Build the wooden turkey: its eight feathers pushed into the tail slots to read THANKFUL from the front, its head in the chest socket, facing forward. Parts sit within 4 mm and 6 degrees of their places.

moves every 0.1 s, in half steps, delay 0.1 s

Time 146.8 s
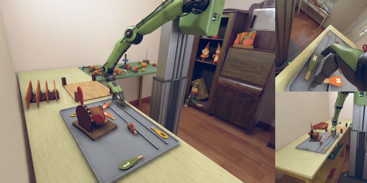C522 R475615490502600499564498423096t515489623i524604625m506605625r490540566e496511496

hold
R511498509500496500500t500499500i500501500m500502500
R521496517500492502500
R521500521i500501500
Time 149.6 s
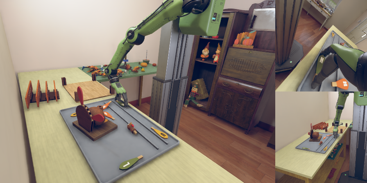C522 R480619494499600498566499425096t515488623i524603625m506605625r490540566e499512499

Rt500501501i499501500
Ri499502499
Rt501503501m501498500
hold
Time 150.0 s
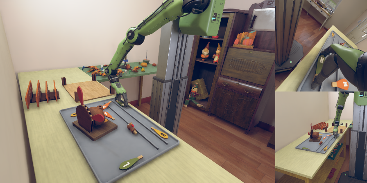C522 R480619494499600498566499425096t515487623i524603625m506605625r490540566e499512499

hold
Rt501504501i500502499
hold
Rm501498501
R500500502500502500500t500505502
R500500502504510496500i499503499
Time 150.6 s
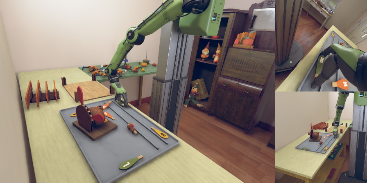C522 R480619494499600497566499425096t515488623i524603625m506605625r490540566e499512499

R502500504509518491500
R502500502507520490500t501505502
R498502500506518492500t501504501i500498500m500497500
R494498494512508499500t500506502i500494502m500495501r500500498
